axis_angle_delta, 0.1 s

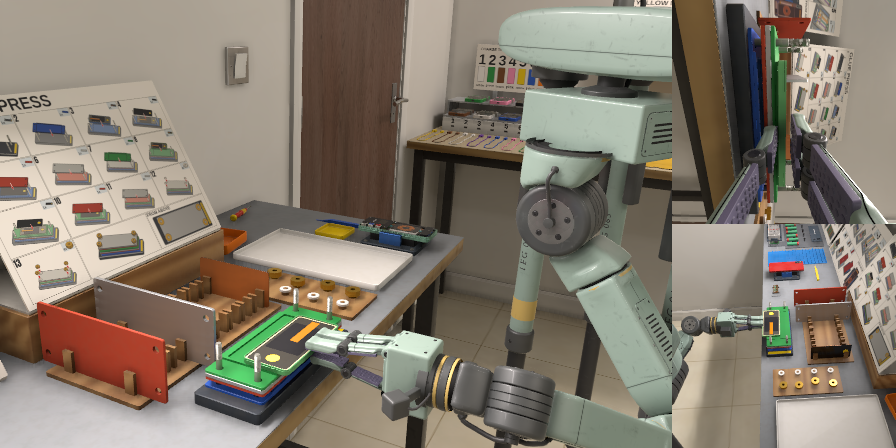R 628 -34 901, 49 -87 -1, 1 -1 100, 13. Base. Camera 1034 572 1306, -54 -78 -31, -83 56 3

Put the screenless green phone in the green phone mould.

position: -0.7 1.2 0.9; rotation: 0.89 0.45 0.00 6.7; gripper: 5.3
base: 0.0 0.0 0.0
